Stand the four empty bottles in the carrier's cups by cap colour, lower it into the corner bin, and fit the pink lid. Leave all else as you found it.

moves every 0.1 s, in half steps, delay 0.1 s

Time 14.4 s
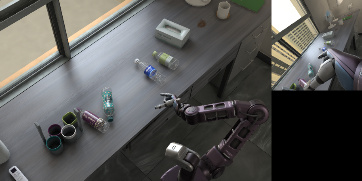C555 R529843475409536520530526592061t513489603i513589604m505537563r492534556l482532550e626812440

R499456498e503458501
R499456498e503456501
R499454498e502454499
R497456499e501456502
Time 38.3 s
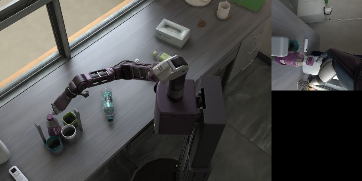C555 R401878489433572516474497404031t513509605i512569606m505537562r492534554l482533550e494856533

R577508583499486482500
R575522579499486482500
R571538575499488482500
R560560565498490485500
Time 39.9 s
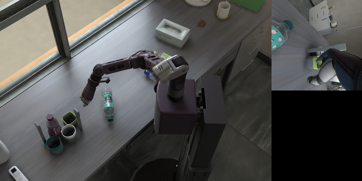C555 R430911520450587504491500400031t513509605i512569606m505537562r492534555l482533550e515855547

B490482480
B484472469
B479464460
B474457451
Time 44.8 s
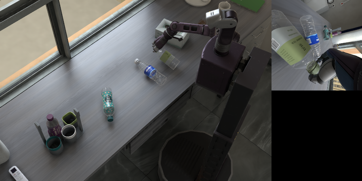C555 R533916624461588528442500418021t513515604i512561605m506537560r492534553l482533548e617859603

R532410475482500476500
R544426468480500472500
R553446463480500472500
R555466459484500479500
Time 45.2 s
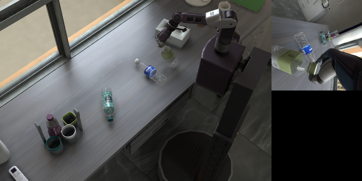C555 R541899618477596517442501418021t513515604i512561605m506537560r492534553l482533548e624848610

R552480461489500485500
R543488466
R528474477495500496500
R514444488
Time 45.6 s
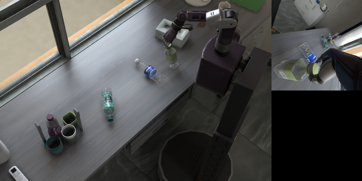C555 R551895611485598511442501419021t513515604i512561605m506537560r492534553l482533548e631842612

R504418495499498498500
R499408498
R499416498
R499434498
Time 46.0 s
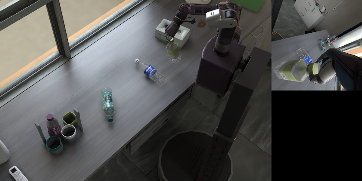C555 R552882610486598511442501418021t513515604i512561605m506537560r492534553l482533548e634834614

R499456498
R499478498
hold
hold
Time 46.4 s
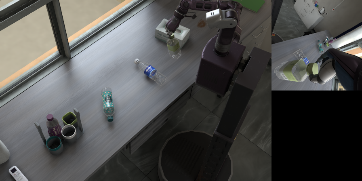C555 R552872610486599510443500418021t513515604i512561605m506537560r492534553l482533548e634831615

hold
hold
hold
R499502498
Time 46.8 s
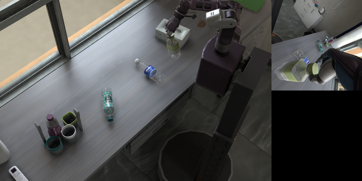C555 R552872610486599510443500418021t513515604i512561605m506537560r492534553l482533548e634831615

hold
hold
hold
hold
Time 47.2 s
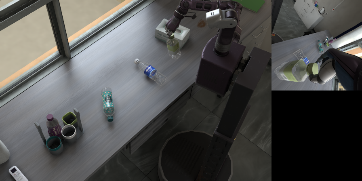C555 R552872611486599510443500418021t513515604i512561605m506537560r492534553l482533548e634831615

hold
hold
hold
B500501501
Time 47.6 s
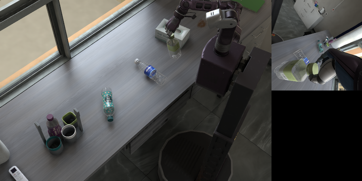C555 R552872611486599510443500418021t513515604i512561605m506537560r492534553l482533548e634831615

B501507508
B503518520
B505530535
B507541548
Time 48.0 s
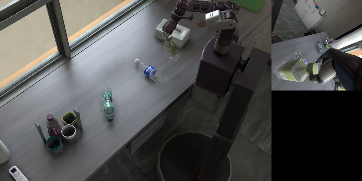C555 R545873605485599509446500416021t513515604i512561605m506537560r492534553l482533548e628831613

B508551559
B508558566
B508562571
B508563572
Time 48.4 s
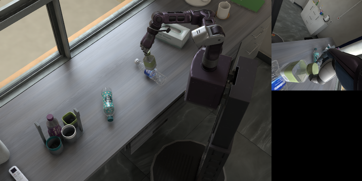C555 R517873578485599507460500408021t513515604i512561605m506537560r492534553l482533548e596831598

B508560569
B508555564
B507548556
B506539545
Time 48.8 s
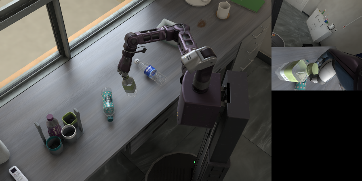C555 R484872532483599504482501402021t513515604i512561605m506537560r492534553l482533548e560831573

B504528532
B502514517
hold
hold
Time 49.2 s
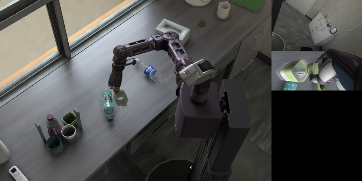C555 R476872513483599503490501401021t513515604i512561605m506537560r492534553l482533548e545831558

hold
hold
hold
hold
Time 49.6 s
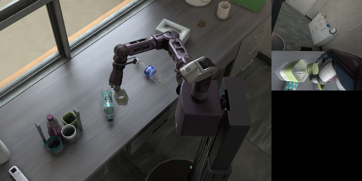C555 R476872515483599502490500401021t513515604i512561605m506537560r492534553l482533548e545831558

hold
hold
hold
hold
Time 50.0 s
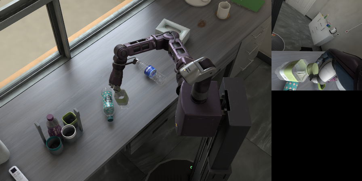C555 R476872515483599502490500401021t513515604i512561605m506537560r492534553l482533548e545831558

hold
hold
hold
hold
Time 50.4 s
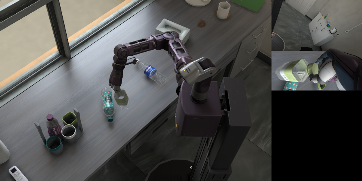C555 R476872514483599502490500401021t513515604i512561605m506537560r492534553l482533548e545831558

hold
R469496495501508502500t499504500i501496500m500500499
R436494493500516504500t500509499i502491498m500500498r499501499l500501499
R406494489500524504500t500511499i502489498m500500497r500500498l501501498e436528472
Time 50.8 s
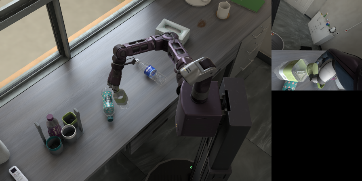C555 R472872514482598503486500401020t512516604i513560606m506537560r492534553l482533548e544832558

R393494490501528506500t501512498i501489497r500500498e428520467
R386492489501530509500m500500497r500500498l501501498e423520461
R387490488500532507500r500500498l500500498
R388490490500532507500t501511498m500500497r500500498l500500498
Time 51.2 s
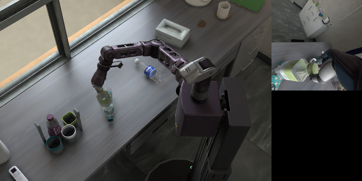C555 R451871513480598506468499405019t512517604i513559605m506537556r492534551l483534546e529838551

R386490489502532508500
R386492487502530508500m500500498r500501498l500501498
R388492481502530508500
R393496467501528509500
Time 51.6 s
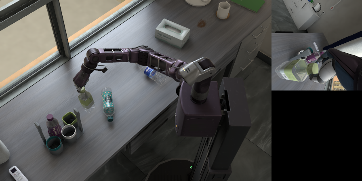C555 R431870512478597510451498413019t512517604i513559605m506537554r492534549l482534544e513839540

R400500454502524508500
R416506447501520506500m500501499r499501499
R433514448501514506500
R462522466502508503500
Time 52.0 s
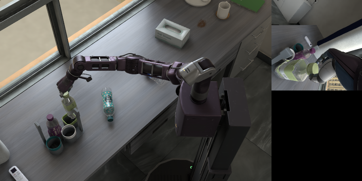C555 R409870503477596514436496423019t512517604i513559605m506537553r492535547l482535543e499837524

R487528485502504503500
R499520498
hold
hold
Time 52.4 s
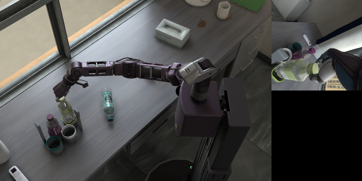C555 R405875500475596516434495425019t512517604i513559605m506538552r491536547l482535543e495837518

hold
hold
hold
R503498498
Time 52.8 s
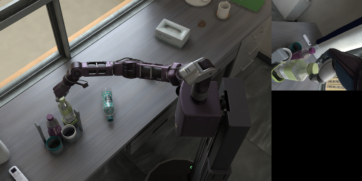C555 R405875500475596516434495425019t512517604i513559605m506538552r491536547l482535543e495838518

R505496497
hold
R503498498
hold
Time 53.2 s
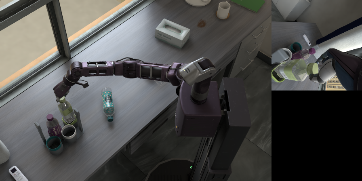C555 R405875500475596516434495425019t512517604i513559605m506538552r491536547l482535543e496838518

hold
hold
R502498499
R503500501
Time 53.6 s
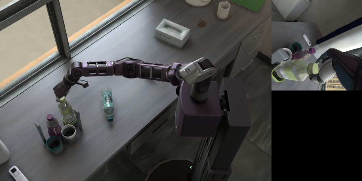C555 R405875500475596516434495425019t512517604i513559605m506538552r491536547l482535543e496838518

R502504503
R504508502
R503508501
R503508501
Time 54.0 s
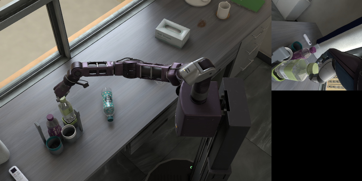C555 R405876501475596516434495425019t512517604i513559605m506538552r491536547l482535543e496838518

R501508502
R499504503
R496500505
R494498506
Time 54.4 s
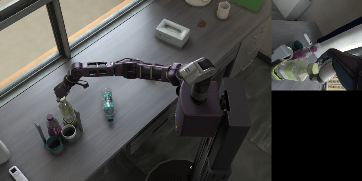C555 R405878502475596516434495425019t512517604i513559605m506538552r491536547l482535543e496838518

R496500505
R498502504
R498504504t502511498i501490498
R499506503
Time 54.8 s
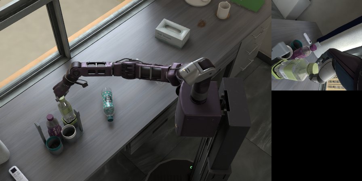C555 R404879503475596516434495425019t512517604i513559605m506538552r491536547l482535543e494837516

R500508500
R500508500
R500508500
hold
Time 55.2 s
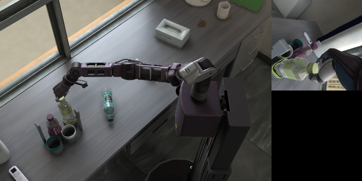C555 R403881504475596516434495425019t514517604i512560605m506538552r491536547l482535543e494837515

hold
R503498498
hold
hold
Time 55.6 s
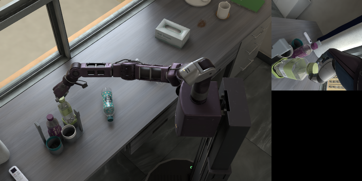C555 R403881504475596516434495425019t514517604i512560605m506538552r491536547l482535543e494837515

R513508483507496505500
R526522469516494512500t500511498
R532542463517492513500
R528554468514494513500
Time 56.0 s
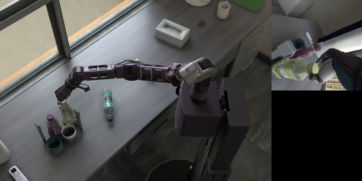C555 R406884501470593521436497423019t514517604i512560605m506538552r491536547l482535543e497841517

R517558477509496508500
R510550485505498504500
R505530493501498502500
R505510497
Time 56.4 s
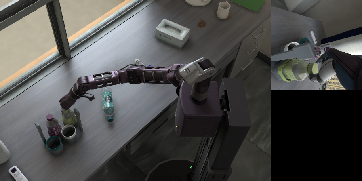C555 R409895497465590526439499421019t513517604i512560605m506538552r491536547l482535543e501849518

R503500498
hold
Rt499511498
Rt500506499i501495499
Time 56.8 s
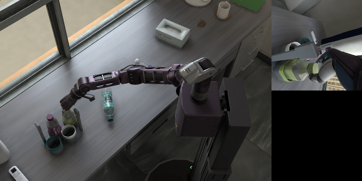C555 R409895497465590525439498421019t513517604i512560605m506538552r491536547l482535543e502849518

Rt501500500i501500500
Rt501498500i500502500
Rt501496500i500504500
Rt500492500i500509500m500499502r500500501l500500501
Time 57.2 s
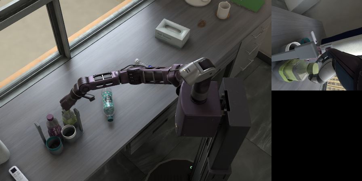C555 R409895497465590525439498421022t513515604i512562605m506538552r491536547l482535543e502849518

Rm500499506r500497503l501498502
Rt499496500i500505500m500499507r500499505l500498504
Ri500501500m500499506r500499503l500499503
R505484501t500501500m500500504r500500502l500500502
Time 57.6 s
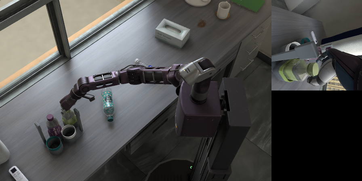C555 R409895497465590525439498421032t513508604i512570605m506536559r491534551l482533546e501849517

R514460508r500500502l500500501
R533454529503498501500l500500501
R560468553503496501500m500500501r500500502l500500501
R579488570501494502500r500500502l501500501
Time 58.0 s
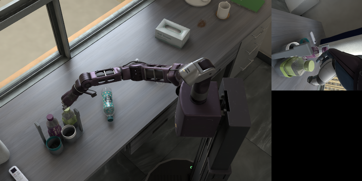C555 R413889501464590526440499420031t513509604i512570605m506536562r491534553l482533548e504849523

R586500578501494502500l501500501
R585512576501494502500r500500502l500500501
R584522574503494501500r500500501l500500502
R582528575503494501500
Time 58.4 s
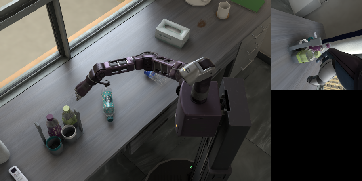C555 R429890516462589525443499418031t513509604i512570605m506536562r491534555l482533549e520849539

R582532575501494502500
R581536573501494502500
R580538572503494501500
R578540573503494501500
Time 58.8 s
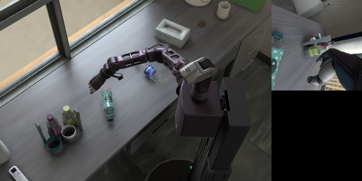C555 R446896532459588525446499416031t513509604i512570605m506536562r491534556l482533550e536845550

R577542571501496502500
R577542571501496502500
R573540567503496501500
R563534558503496501500
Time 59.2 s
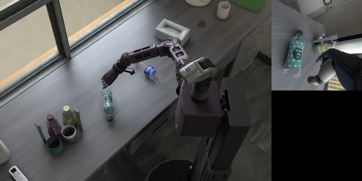C555 R461905546457587524449499414031t513509604i512570605m506536562r491534556l482533550e549840556

R549528546503496501500
R533518529
R516508512
hold
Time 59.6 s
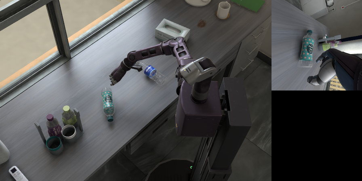C555 R470910555456587524451500413031t513509604i512570605m506536562r491534556l482533550e556840556

hold
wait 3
R498500497
hold
hold
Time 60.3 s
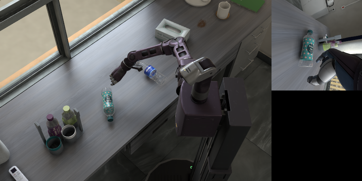C555 R470910555457587525451500413031t513509604i512570605m506536562r491534556l482533550e556840556

hold
B500497496
B500487485
B500475469
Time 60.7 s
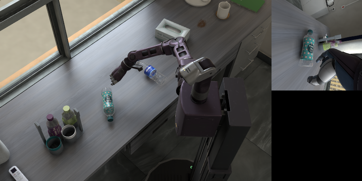C555 R470910555457587525451500413031t513509604i512570605m506536562r491534556l482533550e557840557

B500464456
B500456447
B499455446
B499459450
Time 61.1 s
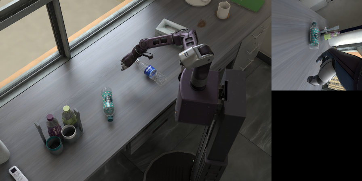C555 R488910587461587531439500421031t513509604i512570605m506536562r491534556l482533550e571841573

B500467459
B500477472
B500490488
R497498495
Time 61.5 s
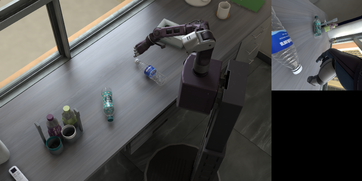C555 R505910608464587535431500428031t513509604i512570605m506536562r491534556l482533550e588840587

hold
hold
hold
hold
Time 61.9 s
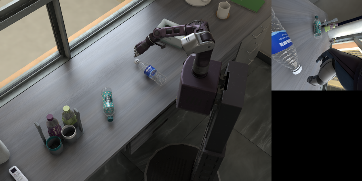C555 R505910607464587535431501428031t513509604i512570605m506536562r491534556l482533550e589840587

hold
hold
R495526496t500499500
R494556497
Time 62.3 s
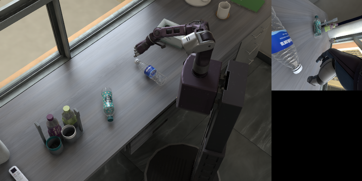C555 R505910608464587535431500428031t513509604i512570605m506536562r491534556l482533550e589840587

R489574502500502500500
R487576505
R487566505
R490550503
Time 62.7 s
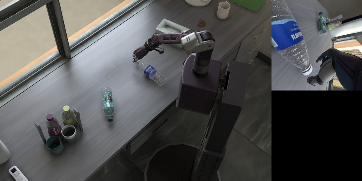C555 R503923608464587535430500428032t513509604i512570605m506536562r491534556l482533550e583852582

R495528503
hold
hold
R501498497
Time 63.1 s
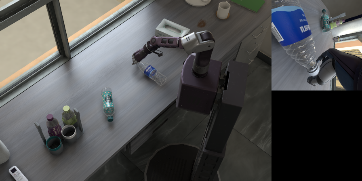C555 R501930609464587535430500428032t513509604i512570605m506536562r491534556l482533550e578858579

hold
Rt500505500i500495500
hold
Rt500505500i500495500
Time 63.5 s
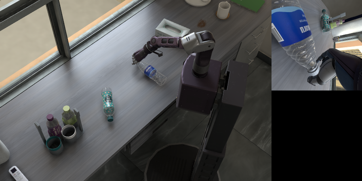C555 R502930609465587535430500429028t513511604i512567605m506536562r491534556l482533550e578858579

Rt500504500i500495500
Rt500504500i500495500
Rt499504500i500495500
Rt499504500i500495500
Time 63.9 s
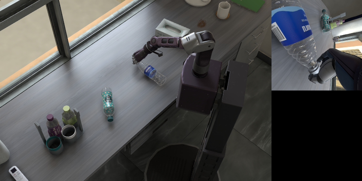C555 R502930609465587535430500429021t513515604i512562605m506536562r491534556l482533550e578858579

Rt500501500i500498500
Rt501501500m500500499r500500499l500500499
Rm500500498r500500498
R499484498t500504499i500496499l500500498
R499456498
